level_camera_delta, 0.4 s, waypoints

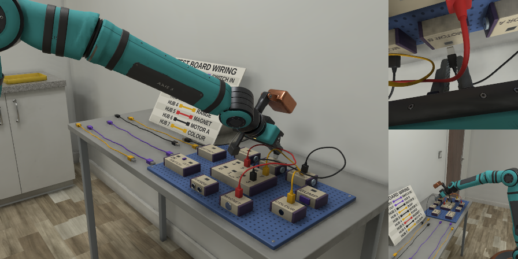R 236 363 937, 59 66 47, -62 0 78, 14. Camera 1199, 0 31 95, 100 0 0

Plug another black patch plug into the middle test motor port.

R500504499500500500496
